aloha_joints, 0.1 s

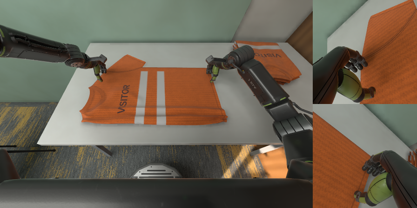R joints 47 42 -38 87 -139 72 -154, 602 -297 840, 0 0 -100, 100 0 0, 50, tips 15 14 124, 21 80 125, 4 80 125, -12 80 122, -27 82 109. L joints -63 147 24 85 78 -18 66, 608 297 841, 0 -1 -100, -100 0 0, 50, tips 15 -14 124, 21 -79 125, 4 -79 125, -12 -80 122, -27 -82 109. Torso joints 362. Base. Head 0 56. Camera 96 0 1319, 56 0 -83, 0 -100 0
[-1.095, 2.560, 0.415, 1.489, 1.359, -0.316, 1.159, 0.52, 0.015, -0.014, 0.124, 0.021, -0.079, 0.125, 0.004, -0.079, 0.125, -0.012, -0.080, 0.122, -0.027, -0.082, 0.109, 0.826, 0.731, -0.657, 1.516, -2.418, 1.261, -2.691, 0.52, 0.015, 0.014, 0.124, 0.021, 0.080, 0.125, 0.004, 0.080, 0.125, -0.012, 0.080, 0.122, -0.027, 0.082, 0.109, 0.362, 0.000, 0.000, 0.000, -0.001, 0.976]

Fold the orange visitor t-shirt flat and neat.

[-1.098, 2.558, 0.419, 1.487, 1.352, -0.316, 1.163, 0.52, 0.015, -0.014, 0.124, 0.021, -0.079, 0.125, 0.004, -0.079, 0.125, -0.012, -0.080, 0.122, -0.027, -0.082, 0.109, 0.823, 0.732, -0.656, 1.518, -2.421, 1.258, -2.689, 0.53, 0.015, 0.014, 0.124, 0.021, 0.079, 0.126, 0.004, 0.080, 0.125, -0.012, 0.080, 0.122, -0.027, 0.082, 0.109, 0.362, 0.000, 0.000, 0.000, -0.002, 0.975]
